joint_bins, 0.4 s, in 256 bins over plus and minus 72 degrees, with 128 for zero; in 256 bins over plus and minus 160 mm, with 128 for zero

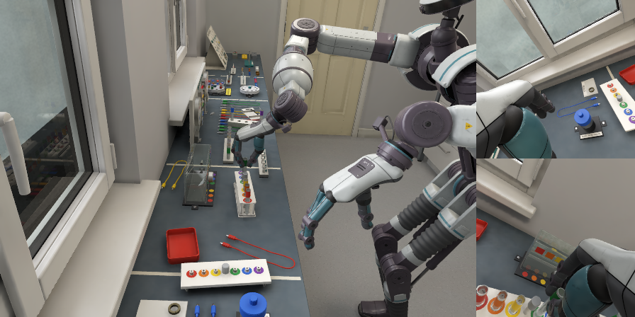R joints 119 13 -110 103 47 -77 106, 713 139 146, 8 0 -100, 99 -6 8, 4, tips 21 45 153, 34 69 155, 8 70 154. L joints 86 112 -64 118 75 -55 42, 489 674 308, 0 0 -100, -90 -44 0, 119, tips 22 14 152, 30 -130 154, 6 -130 154. Torso joints 473. Base. Camera 643 1279 777, 8 -88 -48, -99 -11 4

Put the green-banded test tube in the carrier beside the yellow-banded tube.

127 128 128 127 127 128 128 0 128 128 129 128 128 128 128 128 128 128 128 128 128 128 128 128 255 128 128 128 128 128 128 128 128 128 128 128 128 128
